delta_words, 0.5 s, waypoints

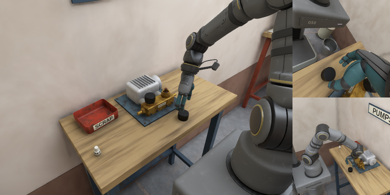R 139 430 554, 8 99 12, -54 14 -83, 54, tips 13 5 104, 17 72 105, 3 73 105. Base. Camera 1325, -1 59 81, 100 1 0

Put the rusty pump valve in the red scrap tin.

R left 1 up 5 tipaway 0 close 1t500498501i500503500m500495499
